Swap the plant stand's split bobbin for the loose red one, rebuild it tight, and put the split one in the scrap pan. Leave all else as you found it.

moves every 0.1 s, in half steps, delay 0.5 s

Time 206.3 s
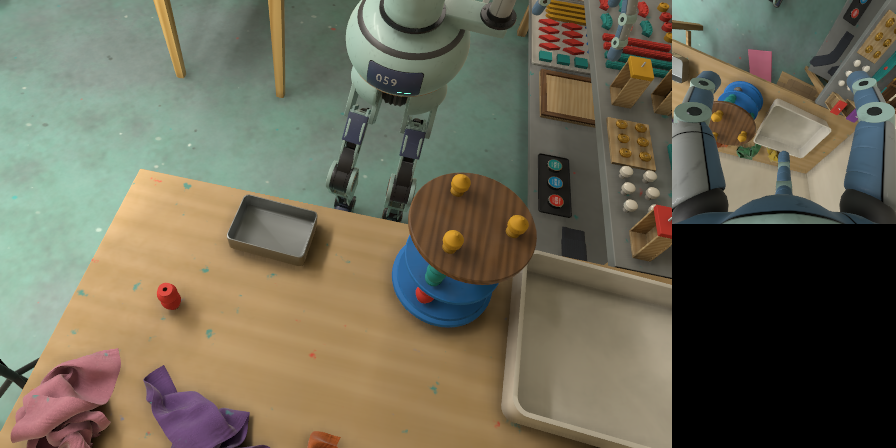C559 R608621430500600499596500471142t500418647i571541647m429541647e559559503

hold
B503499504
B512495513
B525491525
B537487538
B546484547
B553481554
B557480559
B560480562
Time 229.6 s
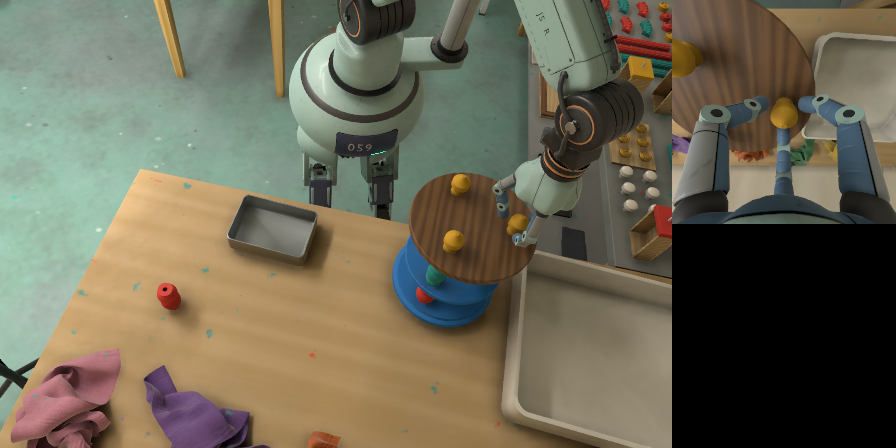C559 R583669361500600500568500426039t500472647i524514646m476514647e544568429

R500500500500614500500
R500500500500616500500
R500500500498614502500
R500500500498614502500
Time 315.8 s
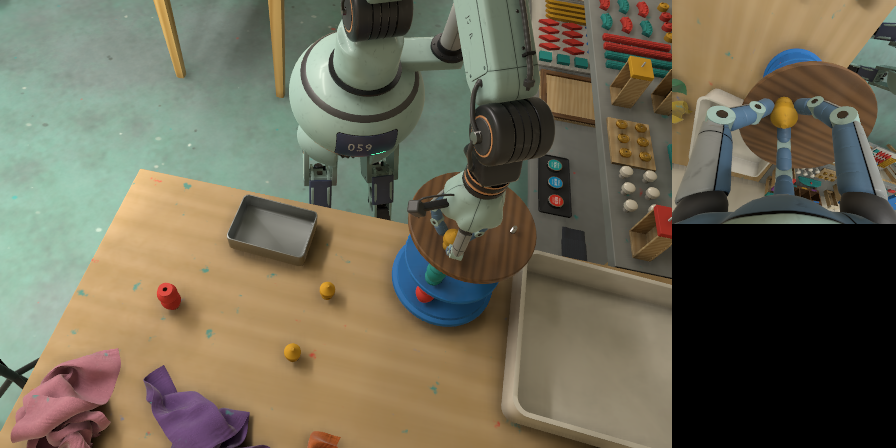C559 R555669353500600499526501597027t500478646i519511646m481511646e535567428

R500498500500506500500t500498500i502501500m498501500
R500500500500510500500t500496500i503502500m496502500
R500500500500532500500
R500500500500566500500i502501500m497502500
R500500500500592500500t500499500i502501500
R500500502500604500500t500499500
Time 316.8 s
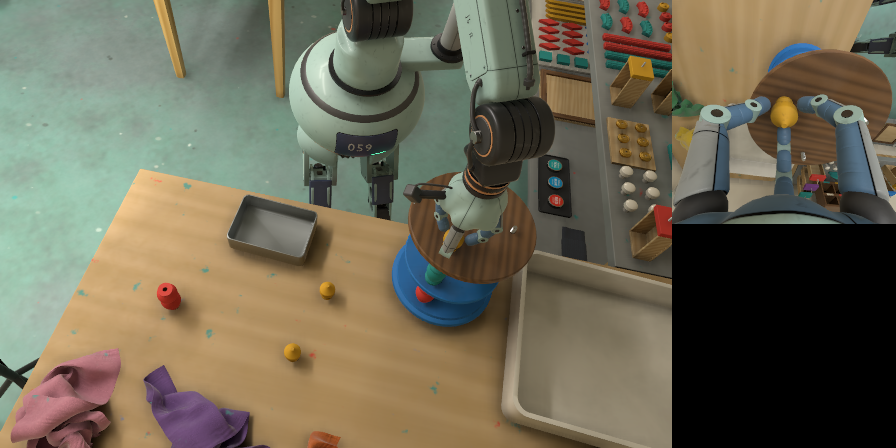C559 R555669353500600499567501575037t500474646i523513646m477513647e535567428

R500500500500612500500
R500500500500614500500
R500500500500614500500
R500500500500614500500
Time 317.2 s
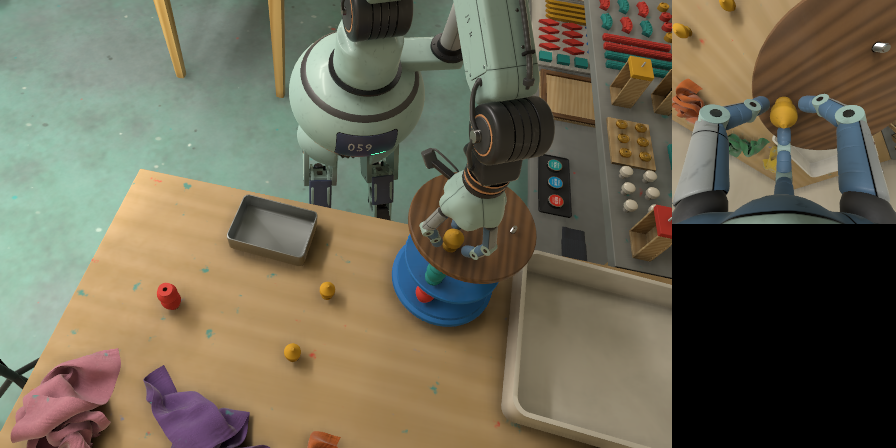C559 R555669353500600499600500498039t500473646i524514646m476514647e535567428

R500500500500614500500
R500500500500614500500
R500500500500614500500
R500500500500616500500
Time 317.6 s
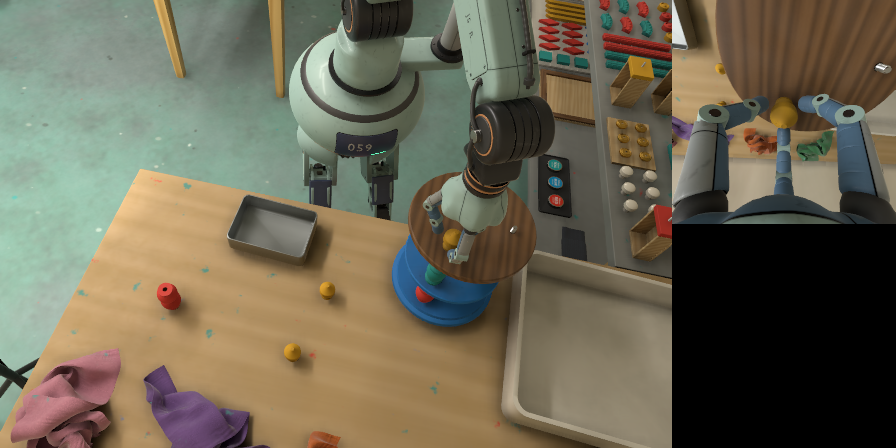C559 R555669353500600499564499423040t500472646i524514646m476514647e535567428

R500500500500614500500
R500500500500614500500
R500500500500616500500
R500500500498614500500
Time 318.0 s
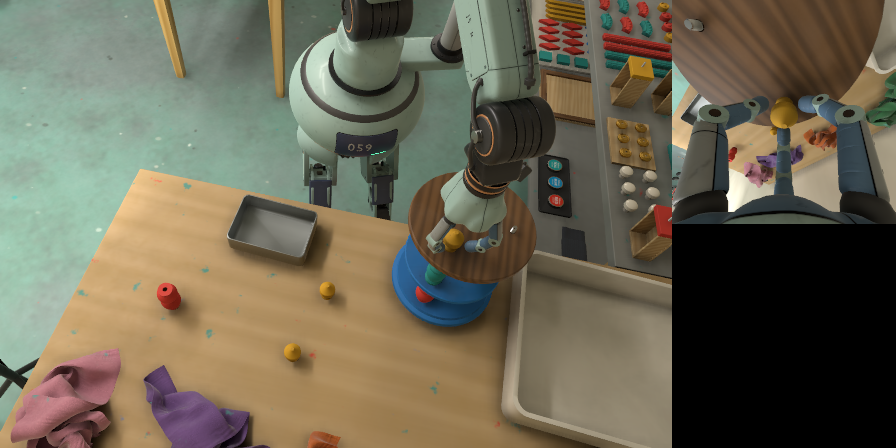C559 R555669353499600499484499401040t500472646i524514646m476514647e535567428

R500500500498614500500
R500500500500614500500
R500500500500612500500
R500500500500614500500
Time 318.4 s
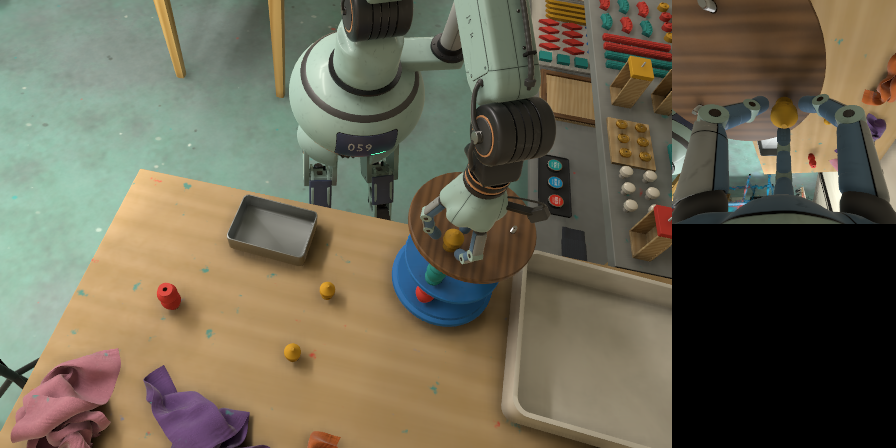C559 R555669353500600500414500448040t500472646i524514646m476514647e535567428

R500500500500590500500
R500500500500542500500
R500500500500510500500
hold
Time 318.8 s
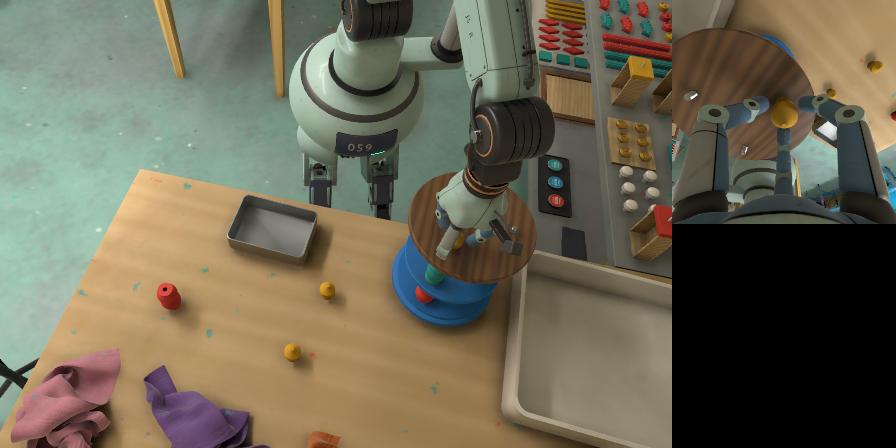C559 R555669353500600499405500531040t500472646i524514646m476514647e535567428

hold
Rt500504500i496498500m504498500
hold
Rt500504500i496498500m504498500
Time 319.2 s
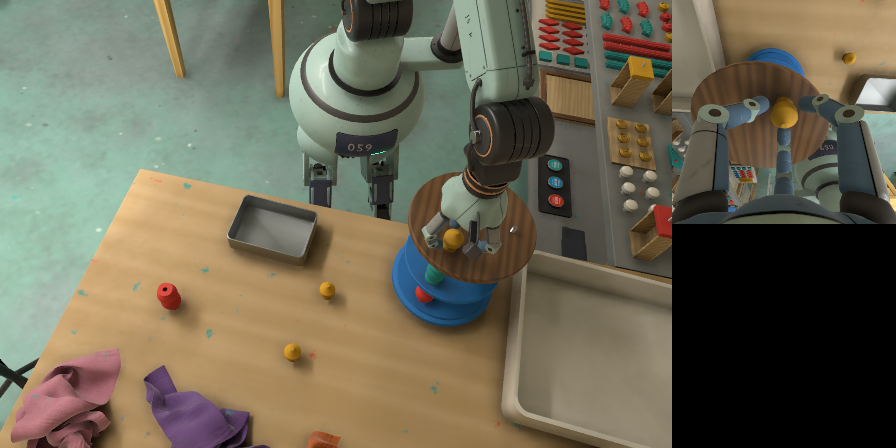C559 R555669353500600499425501566040t500472646i524514646m476514647e535567428

Rt500504500i496498500m505498500
Rt500504500
Rt500501500i498499499m502499499
Rt500503498i494496497m506496497
Rt500506497i490494495m509495495
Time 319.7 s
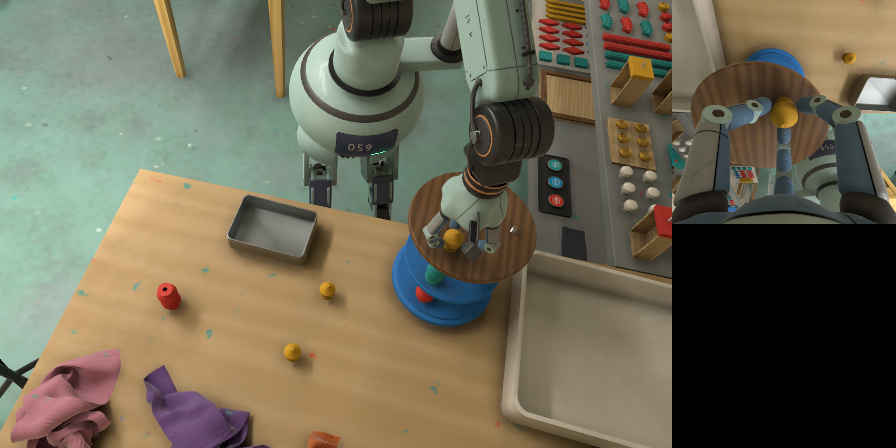C559 R555669353500600499425500566032t500476646i521512646m479512647e535567428

R500500500500474500500
R500500500500428500500i491495496
R500498500500396500500m509496496
R500498500500390500500
R500498500500388500500t500506498i490494496m510495496
R500498500500386500500
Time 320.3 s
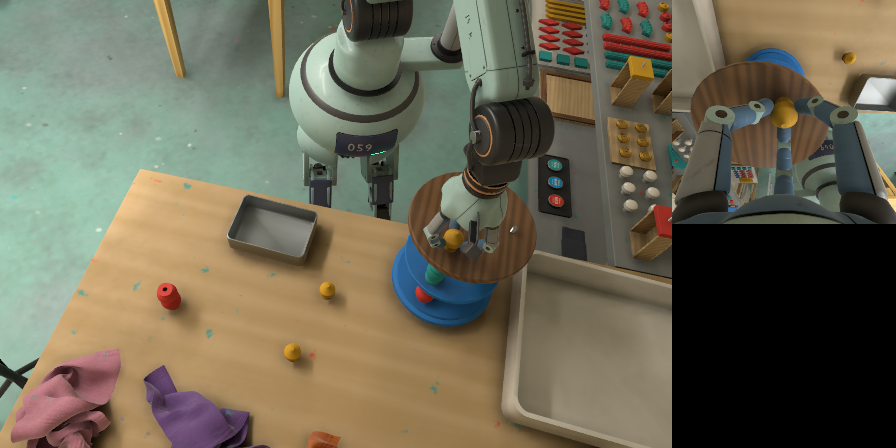C559 R555669353500600499423500564027t500478646i519511646m481510646e535567428

R500498500500386500500i491494496m510496496
R500498500500388500500
R500500500500384500500
R500500500500384500500
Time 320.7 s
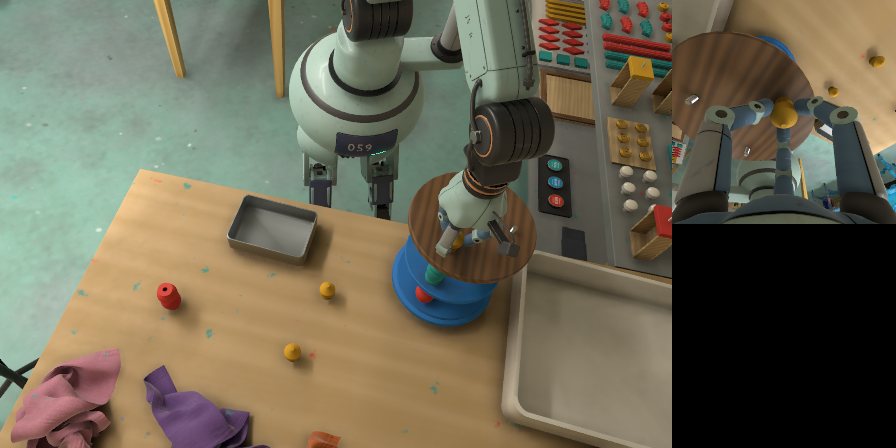C559 R555669353500600499400500493027t500478646i519511646m481510646e535567428

R500498500500386500500
R500498500500386500500
R500500502500388500500
R500500502500386500500
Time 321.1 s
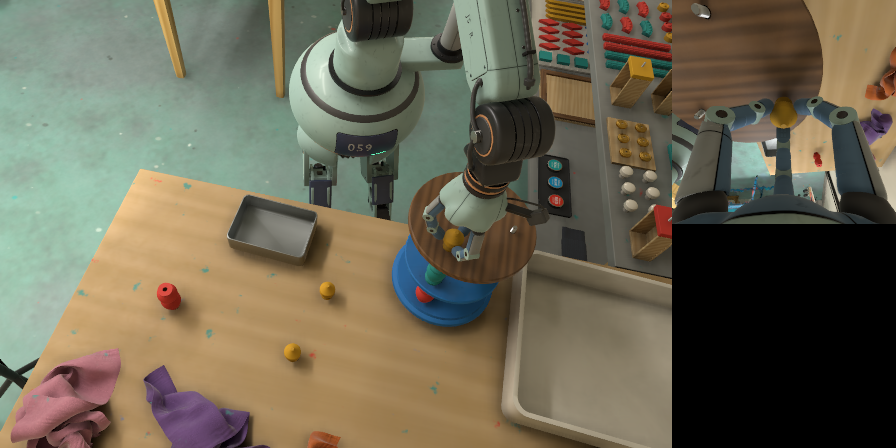C559 R555669352500600499440499420027t500478646i518511646m481510646e535567428

R500498500502386500500
R500498500502386500500
R500500500500386500500
R500498500498386500500
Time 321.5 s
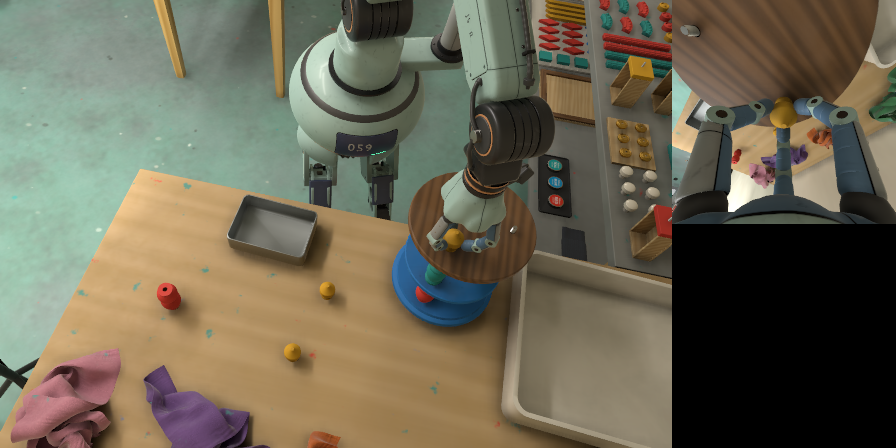C559 R555669352500600499521499402027t500478646i519511646m481510646e535567428

R500498500500388500500
R500500500500388500500
R500498500500386500500
R500498500500386500500
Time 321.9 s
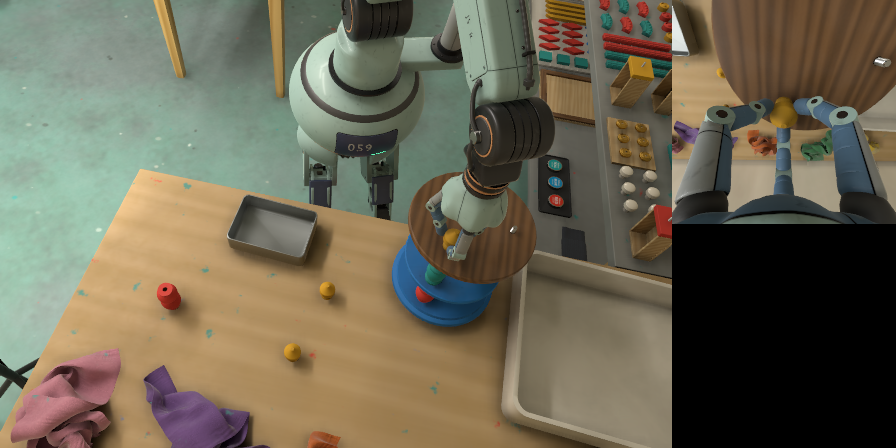C559 R555669353500600500588500453027t500478646i519511646m481510646e535567428

R500500500500386500500
R500498500500384500500
R500498500500410500500
R500500500500456500500
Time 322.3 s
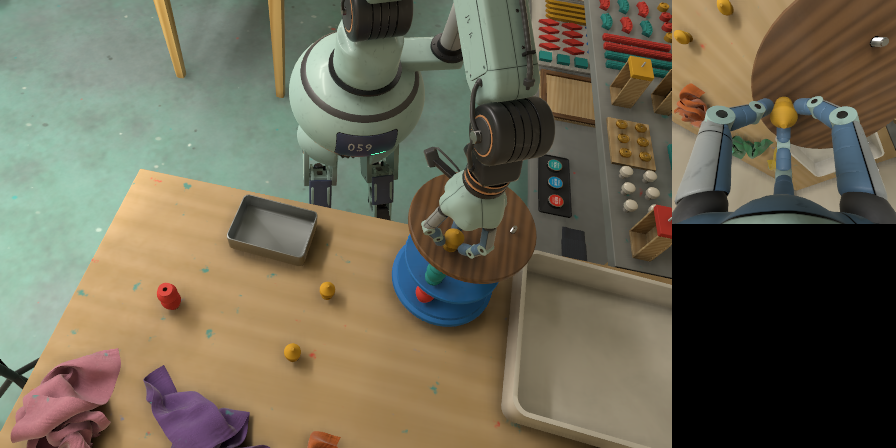C559 R555669353500600499593500536027t500478646i519511646m481510646e535567428

hold
hold
R500498500500502500500t500505498i493495497m508497497
R500498500500504500500t500502499i498498499m503499499
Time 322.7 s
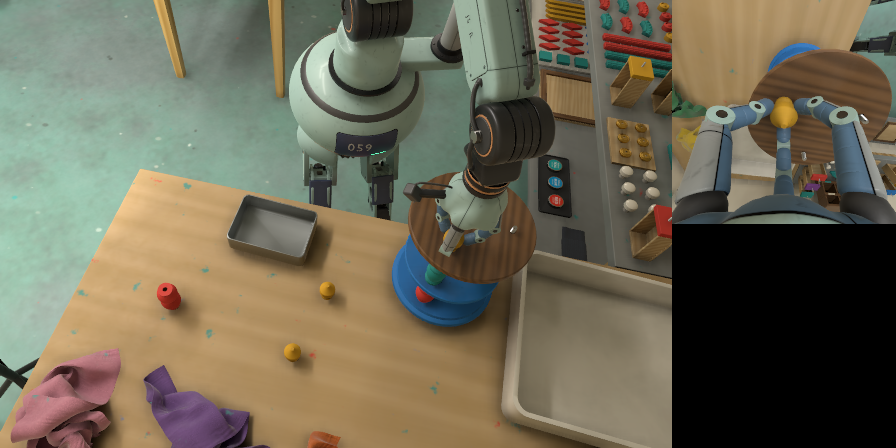C559 R555668353500600500535500594027t500478646i519511646m481510646e535567428

R500500500500508500500t500499500i501501500m499500500
R500500500500518500500t500497500i503502500m497501500
R498500500500548500500t500496500i503502500m496502500
R500500500500580500500
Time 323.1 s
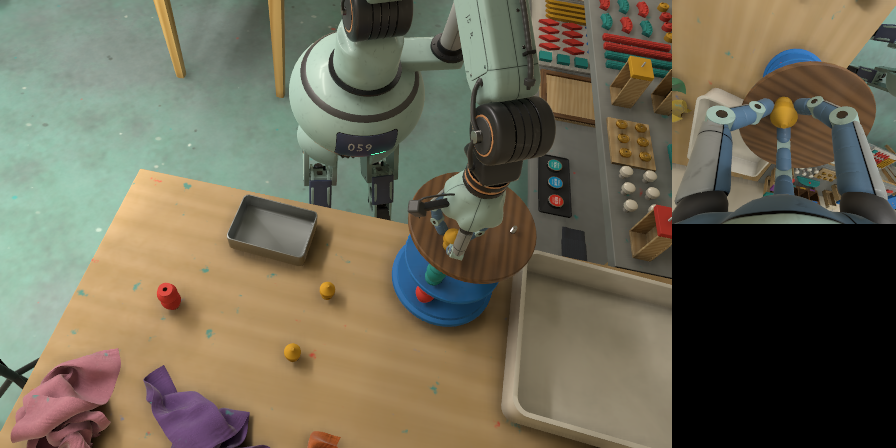C559 R555668353500600500526500597027t500478646i519511646m481510646e535567428

R500500500500600500500i502502500
R500500500500610500500t500499500i502501500m499501500
R500500500500614500500m499501500
R500500500500614500500t500499500m499501500
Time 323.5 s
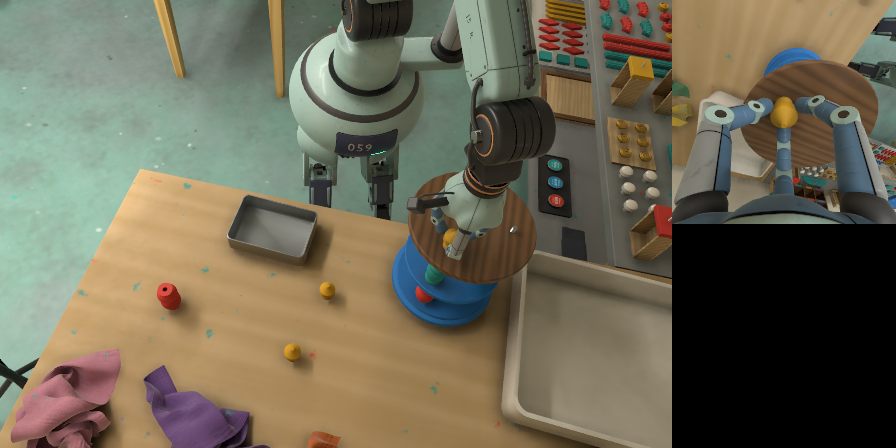C559 R555668353500600500537501593032t500476646i521512646m479511646e535567428

R500500500500616500500
R500500500500614500500t500499501
R500500500500612500500
R500500500500616500500
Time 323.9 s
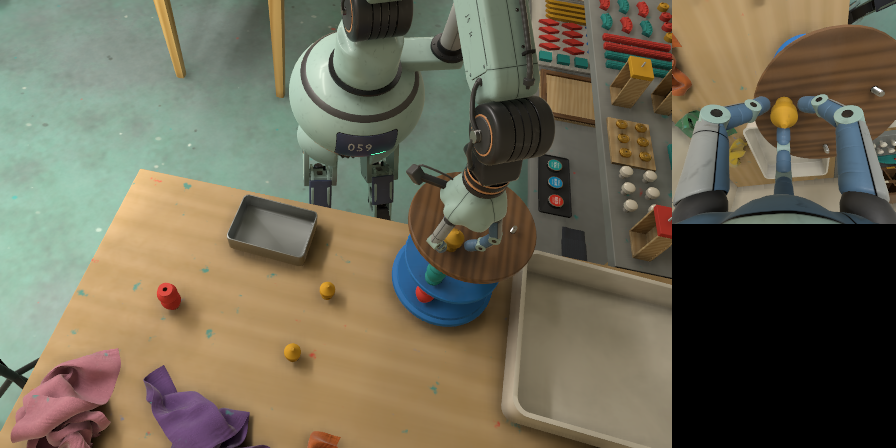C559 R555668353500600499591500542038t500473646i524514647m477513646e535567428

R500500500500614500500
R500500500500612500500
R500500500500614500500
R500500500500614500500
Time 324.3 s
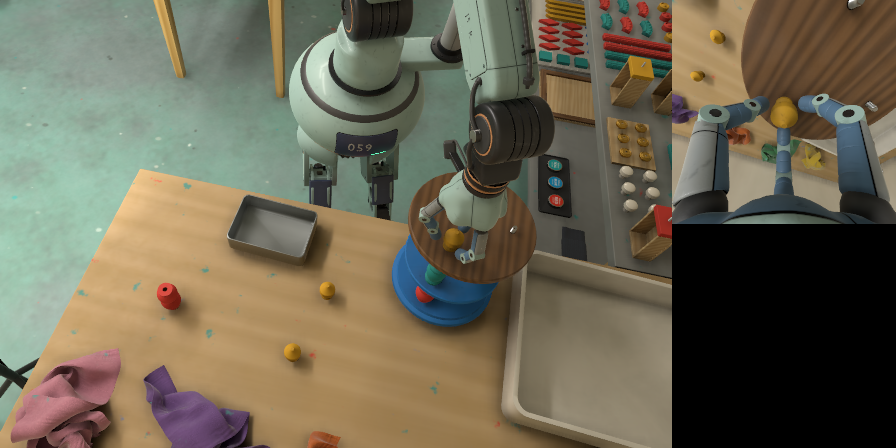C559 R555668353500600499590500457040t500472647i524514647m476514647e535567428

R500500500500614500500
R500500500500614500500
R500500500500612500500
R500500500500616500500
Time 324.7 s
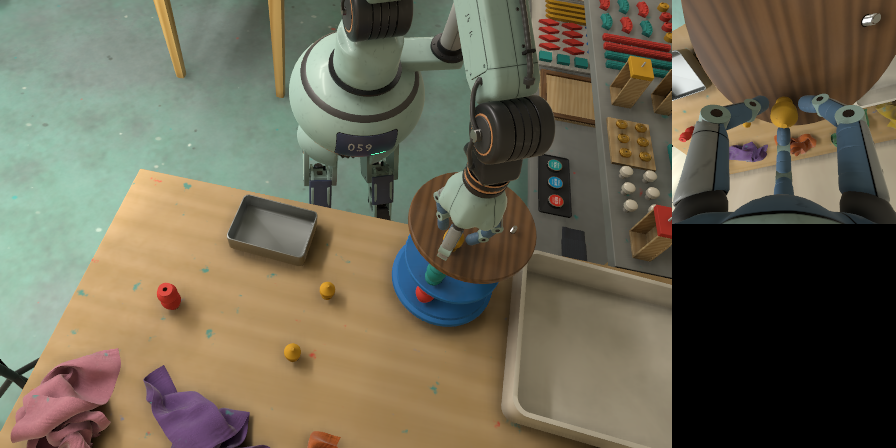C559 R555668353500600499527499404040t500472647i524514647m476514647e535567428

R500500500500616500500
R500500500500614500500
R500500500500612500500
R500500500500612500500
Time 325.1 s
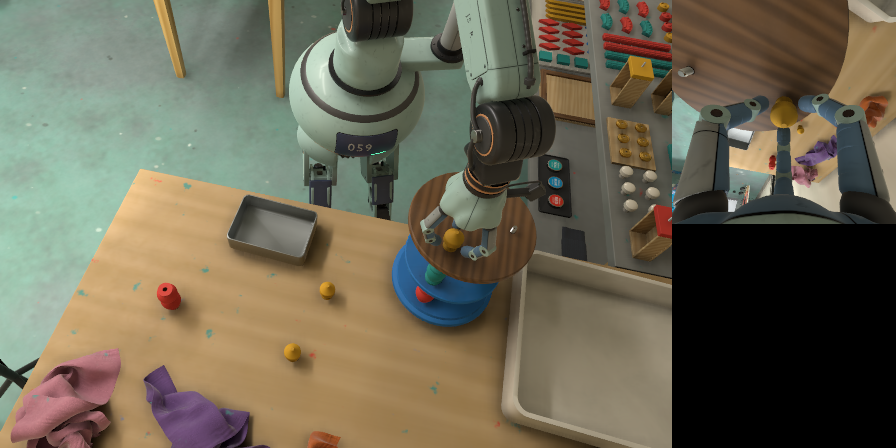C559 R555668353500600499454499411040t500472647i524514647m476514647e535567428

R500500500500614500500
R500500500500608500500
R500500500500566502500
R500500500500522502500
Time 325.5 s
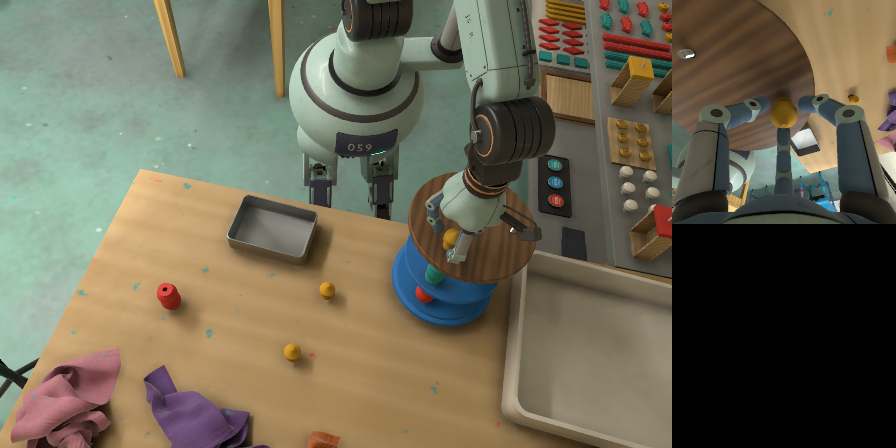C559 R555668353500600500402500479040t500472647i524514647m476514647e535567428

hold
hold
Rt500506500i496498500m504498500
hold
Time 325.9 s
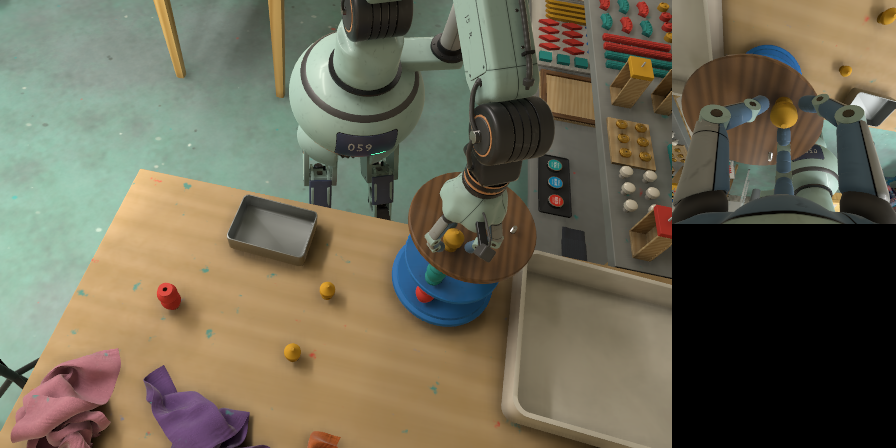C559 R555668353500600500422500563040t500472647i524514647m476514647e535567428

Rt500506500i496498500m504498500
Rt500504500i496498500m504498500
Rt500503499i497498499m503498499
Rt500506497i493496497m507496497
Rt500509496i490494495m510494495
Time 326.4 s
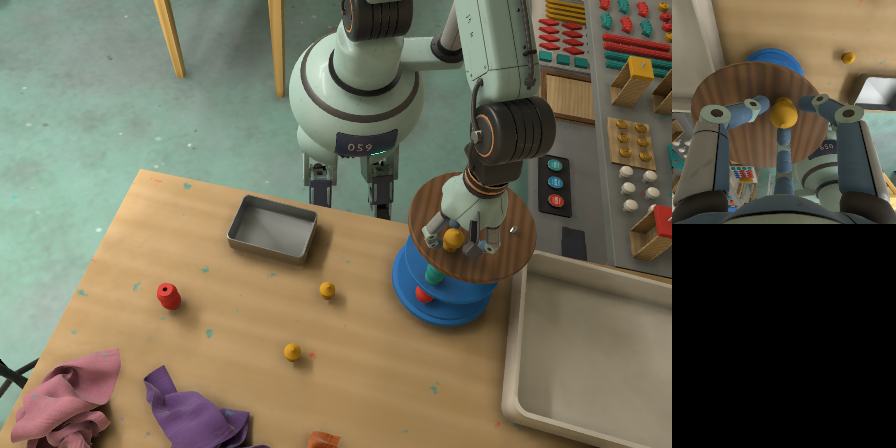C559 R555668353500600500425500566035t500475647i523513647m477513647e535567428

Rt500509496
R500498502500476500500
R500498502500430500500
R500498502500396498500
R500498502500388498500
R498498500500388500500
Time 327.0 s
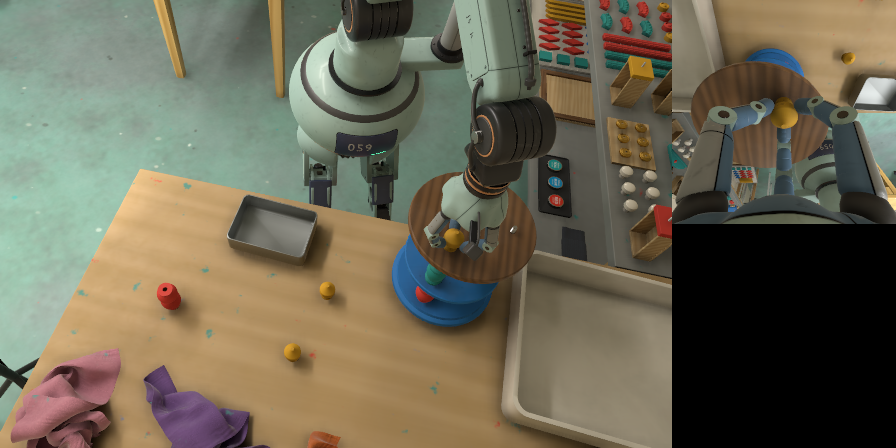C559 R555668352500600500425500566027t500479647i519511646m481511646e535567428

R500498500500386500500
R500498502500386500500
R498498502500384500500
R498498500500384500500
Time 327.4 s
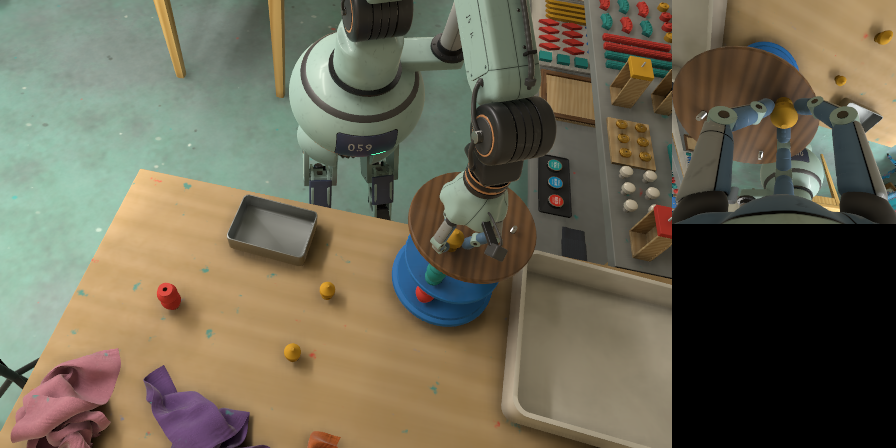C559 R555668353500600499401500515027t500479647i519511646m481510646e535567428

R498498500500386500500
R498498500500388500500
R500498500500388500500
R500498500500386500500
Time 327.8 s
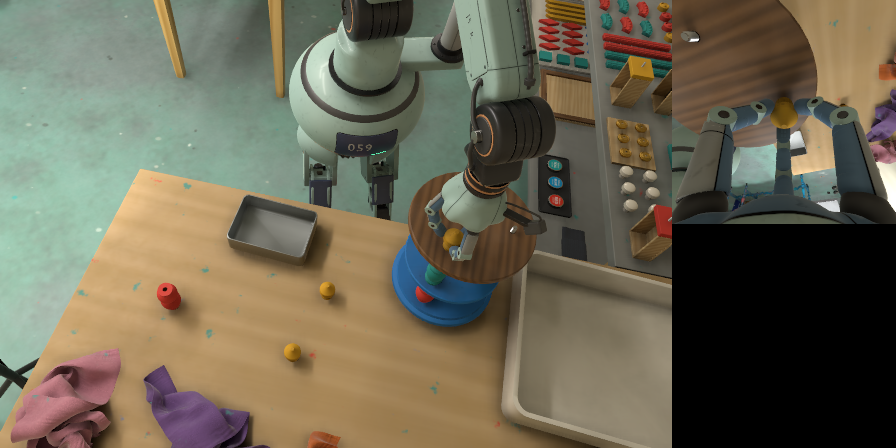C559 R555668353500600499424499435027t500479646i519511646m481510646e535567428

R498498500500384500500
R498498500500386500500
R500498500500388500500
R500498500500384500500
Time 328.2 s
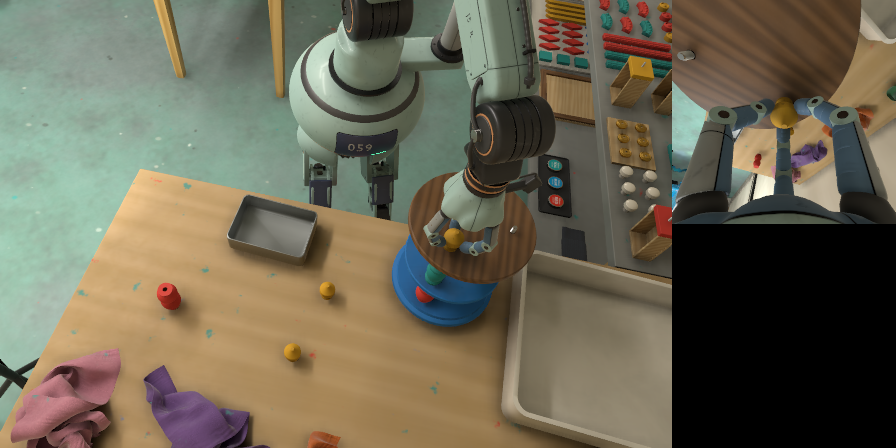C559 R555668353500600499499499400027t500479646i519511646m481510646e535567428

R500498500500386500500i492493496m510496496
R500498500500386500500
R500498500500386500500
R500498500500384500500
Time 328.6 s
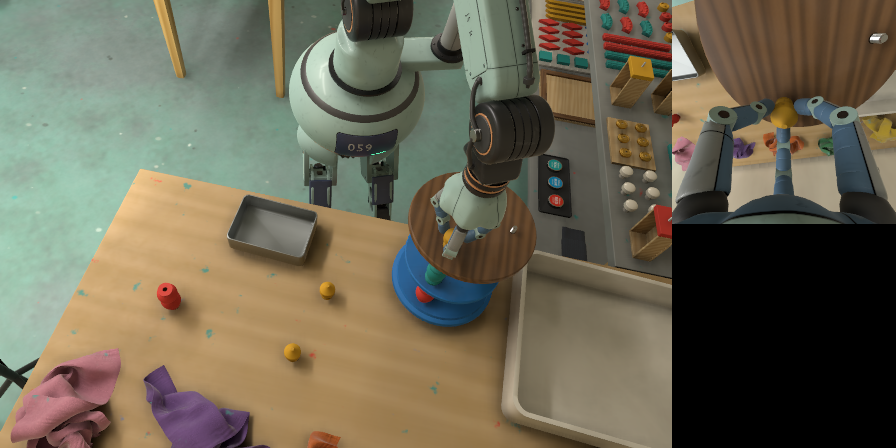C559 R555668353500600499568499427027t500479646i519511646m481510646e535567428

R500498500500386500500
R500498500500388500500
R500498500500386500500
R500498500500410500500
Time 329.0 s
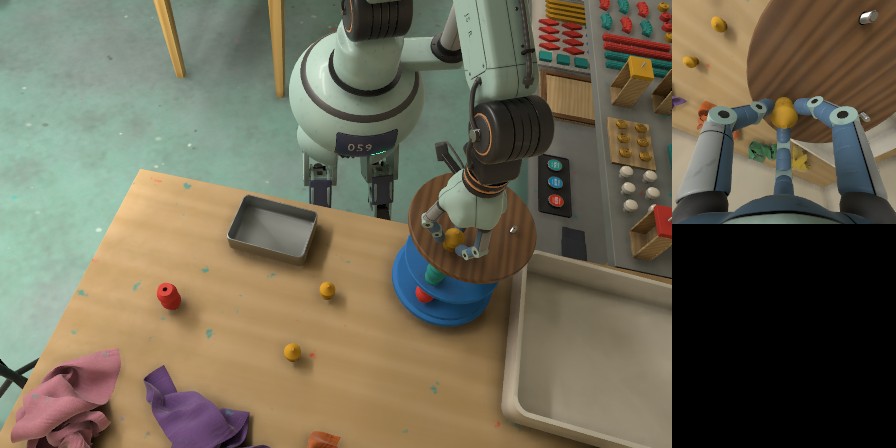C559 R555668353500600499600500504027t500479646i519511646m481510646e535567428

R500498502500456500500
hold
hold
R500498500500502500500t500506498i494496497m507497497
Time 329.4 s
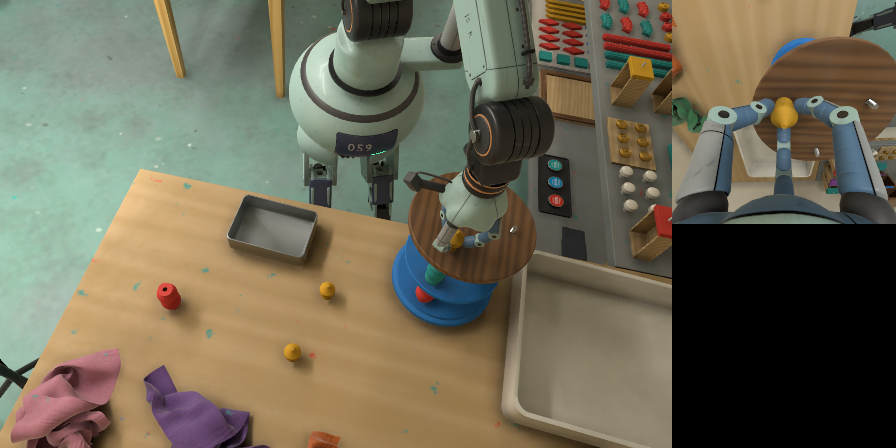C559 R555668352500600500553500585027t500479646i519510646m481511646e535567428

R500498500500504500500t500502499i498499499m503499499
R500498502500510500500t500499500i501500500m499500500
R500500502500518500500t500497500i503501500m497501500
R500500500500548500500t500495500i504503500m496502500
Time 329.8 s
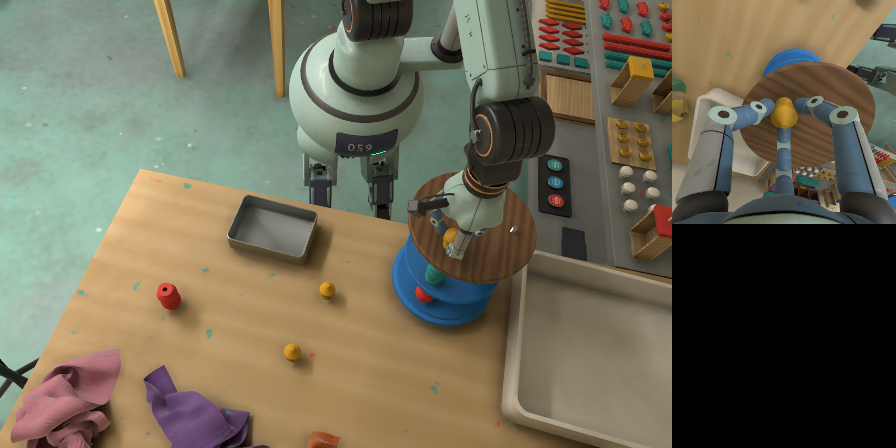C559 R555668353500600500525500597027t500479646i519510646m481511646e535567428

R500500500500580500500
R500500500500602500500
R500500500500612500500m499501500
R500500500500614500500t500499500
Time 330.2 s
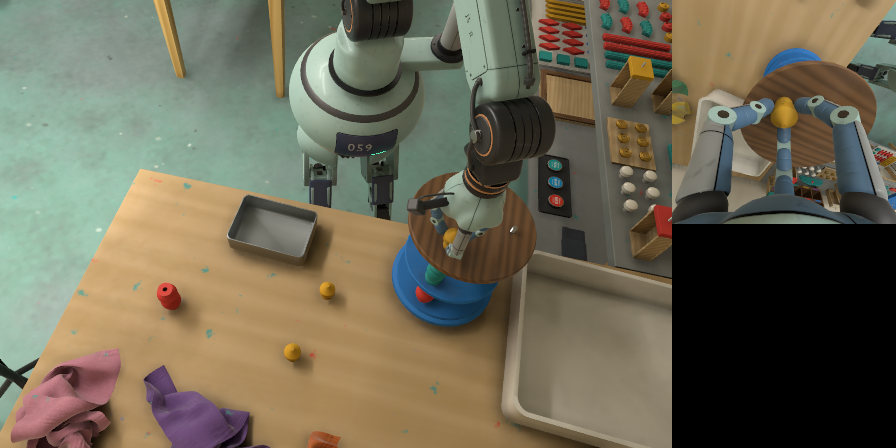C559 R555668353500600500531500595030t500477647i520511646m480511646e535567428

R500500500500614500500
R500500500500614500500
R500500500500616500500
R500500500500616500500
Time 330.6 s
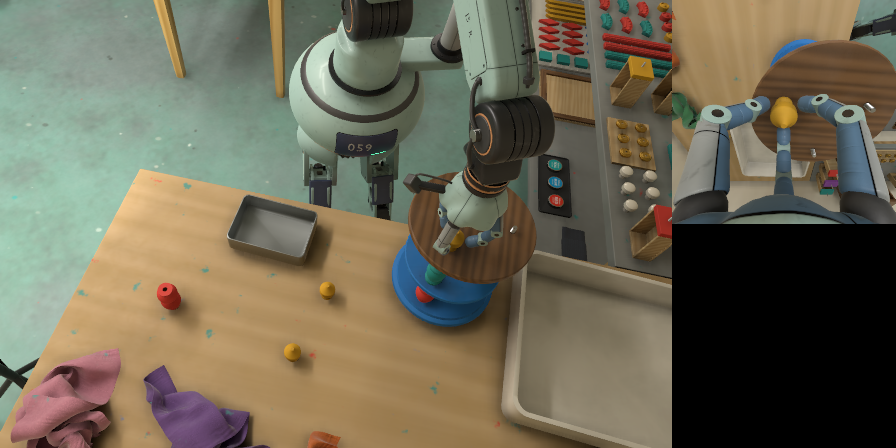C559 R555668353500600499580500560038t500473647i524513646m477513646e535567428

R500500500500614500500
R500500500500612500500
R500500500500612500500
R500500500500614500500
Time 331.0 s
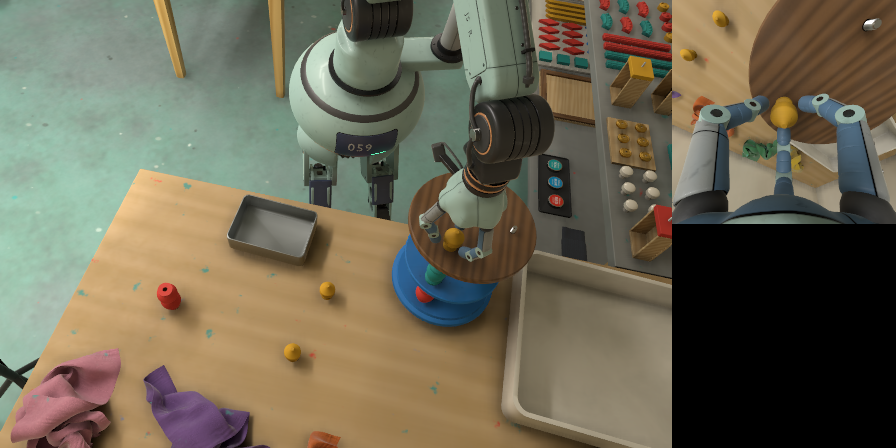C559 R555668353500600499597500477039t500472647i524513646m476513646e535567428

R500500500500616500500
R500500500500614500500
R500500500500612498500
R500500500500614498500
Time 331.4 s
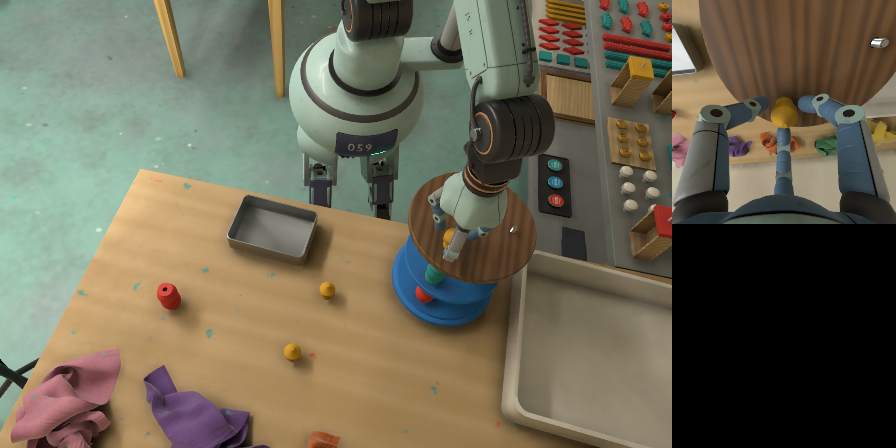C559 R555668353500600499547499411039t500472647i524513646m476513646e535567428

R500500500500614500500
R500500500500614500500
R500500500500614500500
R500500500500614500500
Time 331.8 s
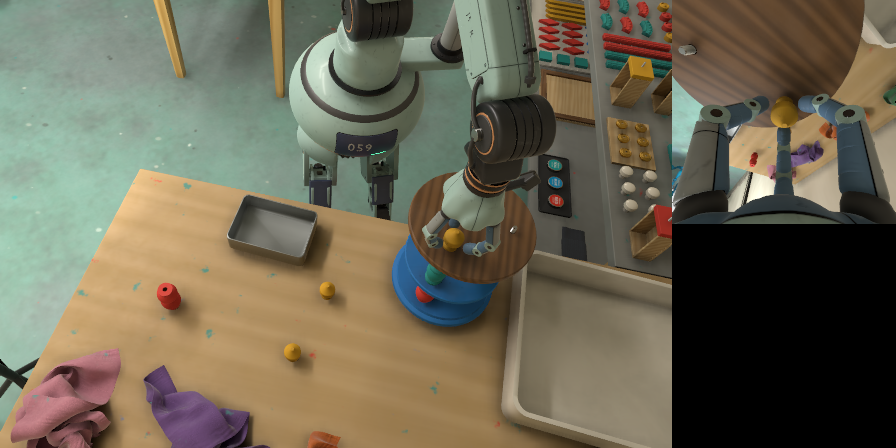C559 R555668353500600499462499407039t500472647i524513646m476513646e535567428

R500500500500614500500
R500500500500616500500
R500500500500606500500
R500500500500564500500
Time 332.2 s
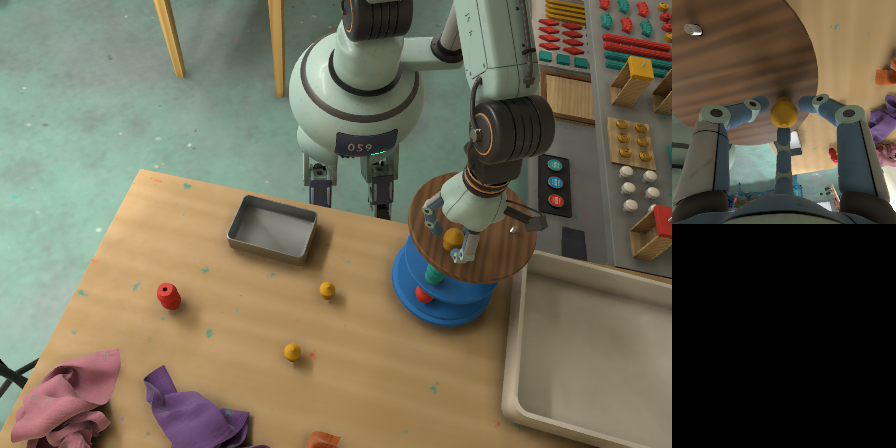C559 R555668353500600499409500458039t500472647i524513646m476513646e535567428

R500500500500524500500
hold
hold
Rt500505500i496498500m504498500
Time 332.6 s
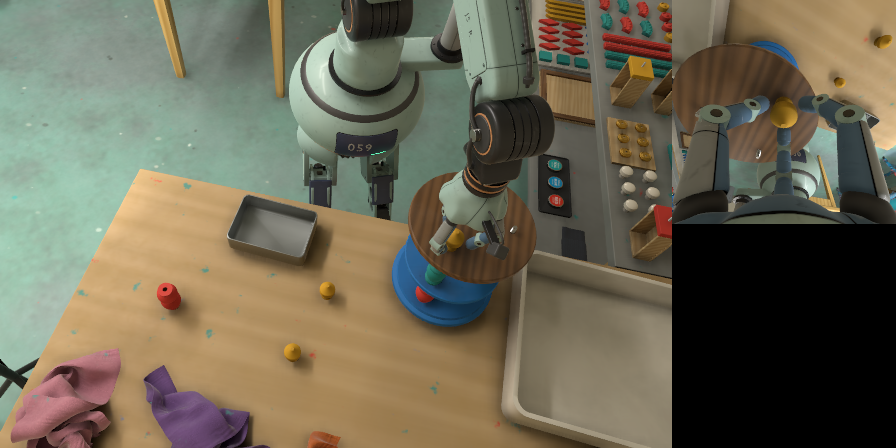C559 R555668353500600499414501551039t500472647i524513646m476513646e535567428

hold
Rt500505500m504498500
Rt500504500i496498500m504498500
Rt500503499i498499499m502499499
Rt500505497i494497497m506497497
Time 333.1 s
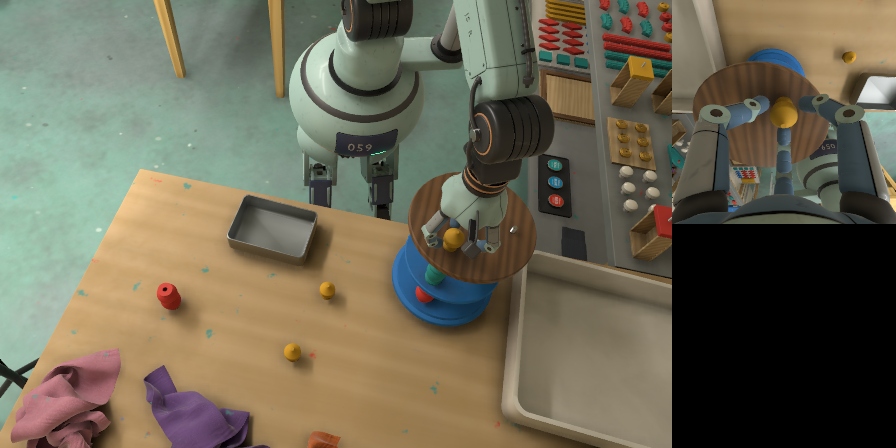C559 R555668353500600499426501567039t500472647i524513646m476513646e535567428

R500500500500492500500t500506497i493496497m507496497
R500500500500452500500t500507497i493496497m507496497
R500498500500410500500m508496497
R500498500500392500500t500507498i493495497
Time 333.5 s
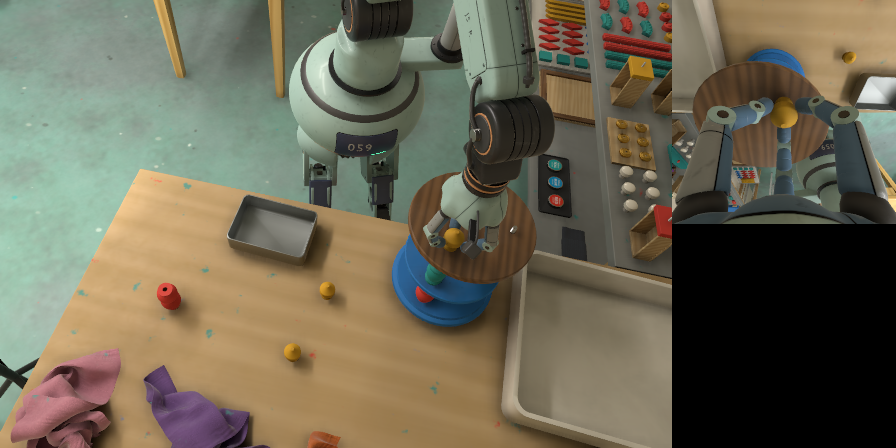C559 R555668353500600499426501567029t500478647i520511646m480511647e535567428

R500498502500386500500t500508497i492494496m510495496
R500498502500384500500t500509497i491493496
R500498500500386500500
R500498500500388500500
